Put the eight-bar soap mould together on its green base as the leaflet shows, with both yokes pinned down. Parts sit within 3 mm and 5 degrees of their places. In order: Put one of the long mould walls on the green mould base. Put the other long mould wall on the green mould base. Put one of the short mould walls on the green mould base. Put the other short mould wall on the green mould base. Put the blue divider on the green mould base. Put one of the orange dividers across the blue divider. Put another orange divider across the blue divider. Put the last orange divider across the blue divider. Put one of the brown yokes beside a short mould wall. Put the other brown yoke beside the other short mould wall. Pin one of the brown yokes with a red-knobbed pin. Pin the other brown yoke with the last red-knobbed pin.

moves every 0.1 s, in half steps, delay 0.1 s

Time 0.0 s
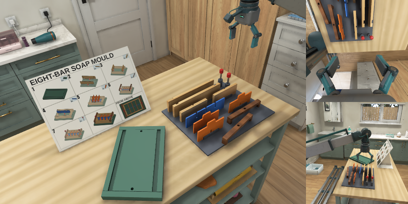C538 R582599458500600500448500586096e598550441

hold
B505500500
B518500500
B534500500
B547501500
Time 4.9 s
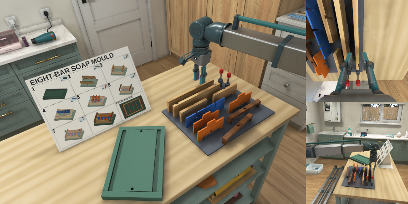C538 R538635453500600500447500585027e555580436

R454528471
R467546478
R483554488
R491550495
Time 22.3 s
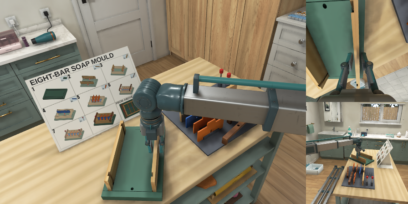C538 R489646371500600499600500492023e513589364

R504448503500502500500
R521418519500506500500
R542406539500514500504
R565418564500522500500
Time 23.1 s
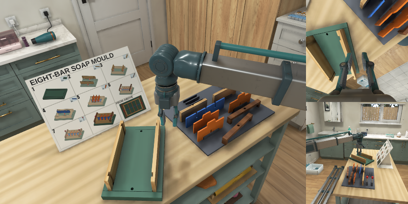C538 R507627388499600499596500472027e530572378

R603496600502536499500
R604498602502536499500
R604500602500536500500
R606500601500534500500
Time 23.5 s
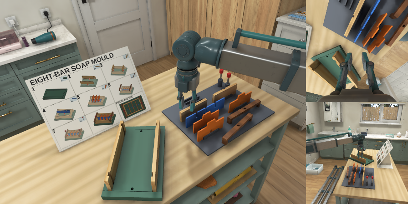C538 R524626405499600500588501453027e546572393

R603500600499534498500
R603500600501536497500
R603500600501536497500
R606502601502536499500
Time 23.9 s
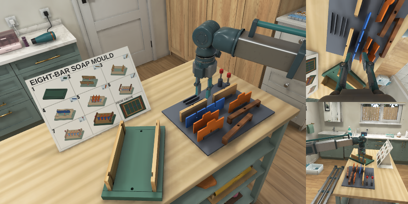C538 R541626422500600499577500436027e561572407

R606504601502536499500
R604508602502536499500
R600516598500534500500
R587530586500530500500
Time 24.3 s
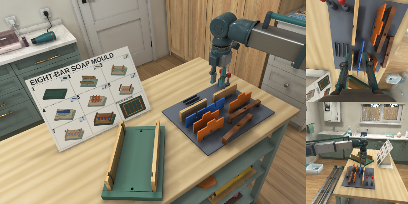C538 R558627439500600500562500421027e576573421

R571544567500524500500
R544552543502516499500
R521550521
R507536505
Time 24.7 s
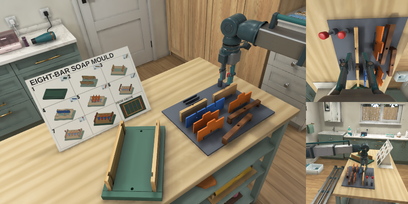C538 R568635448500600500553500415027e584580429

hold
hold
hold
hold
R500520500
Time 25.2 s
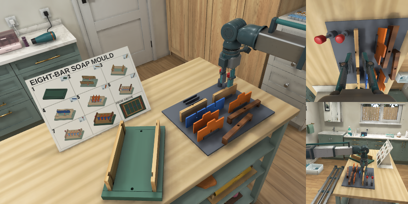C538 R568637448500600500552500415027e584582429

R500542500
R500558500
R498558501
R500546500
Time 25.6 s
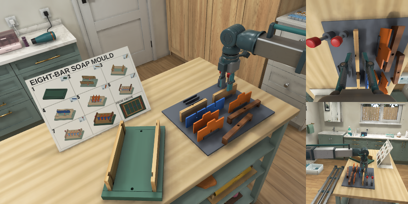C538 R568645448500600500552500415027e584589429

R500532500
hold
hold
R500502500
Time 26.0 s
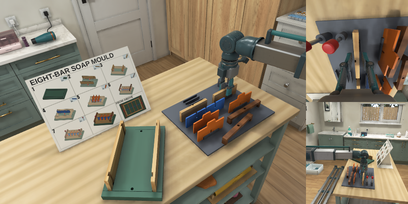C538 R568649448500600500552500415027e584592429

R500500500500500500473
hold
hold
hold
hold
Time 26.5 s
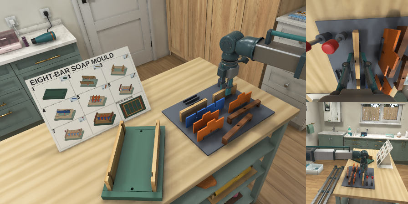C538 R568649448500600500552500415012e584592429

hold
hold
hold
R500476500
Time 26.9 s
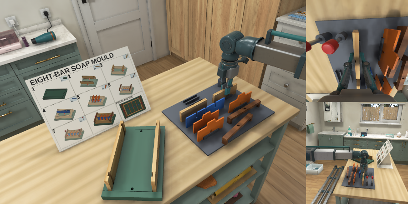C538 R568649448500600500552500415011e584592429

R500448500
R500410500
R497386499500498500500
R491374495499492498500
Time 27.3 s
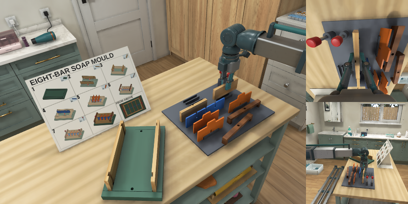C538 R568637448500600500553501415011e584582429

R479378488499484498500
R452406475500464500500
R425438461500444500500
R406468451500428500500
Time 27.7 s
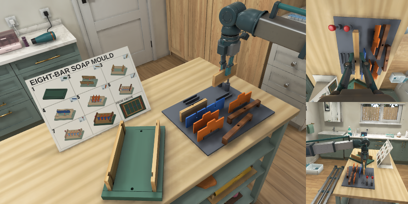C538 R561620444500600500566500425011e578567426

R398482448500422500500
R397490446498422501500
R397494446498422501500
R397498446500422500500
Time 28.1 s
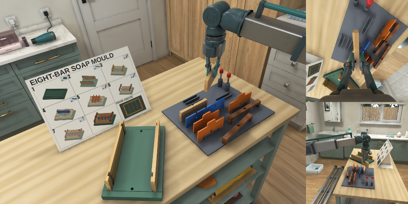C538 R544618435500600500592500461011e563565419

R397500446500422500500
R397500446500422500500
R396500447500422500500
R396500447500420500500
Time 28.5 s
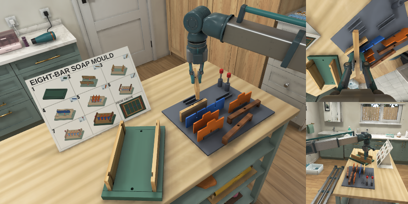C538 R527618426500600500600500506011e547565412

R398500448498420501500
R398500448498422501500
R397500446498422501500
R397500446501422502500
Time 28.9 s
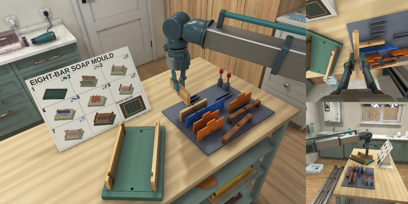C538 R510618418500600500587500549011e531565405

R397500446501422502500
R397502446501422502500
R397504446500422500500
R397510446500422500500
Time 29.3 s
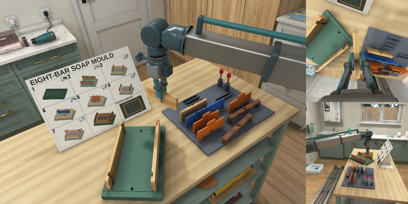C538 R493618409500600500557500583011e515565397

R398516448500422500500
R407528452498428501500
R419540458498438501500
R446546471500458500500
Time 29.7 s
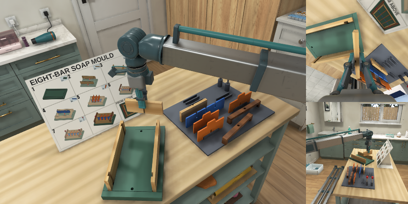C538 R477622400500600500518500598011e500568391

R470544484
R490530494
hold
hold
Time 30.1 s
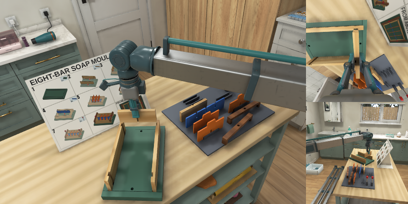C538 R473628398500600500508500600011e496573389

hold
R500500500
hold
R500506500
R500514500
R500524500499498503500
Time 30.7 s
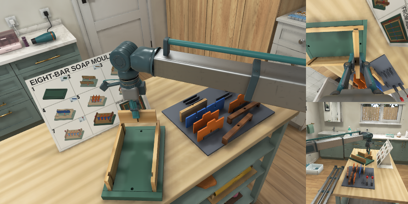C538 R473629398500600500508500600011e497574389

R500526500
R501530502
R501534502500500500500
R500542500
